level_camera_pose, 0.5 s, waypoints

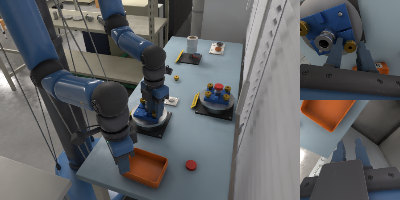R -94 510 369, 0 100 0, 44 0 -90, 24. L -1 553 629, 0 100 0, 68 0 -74, 31. Base. Camera 643, -2 62 78, 100 4 0
R477628342500600500544500410024 L500638407500600500568500426031 B500500500

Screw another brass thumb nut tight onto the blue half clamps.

L500638407500600500594500535031
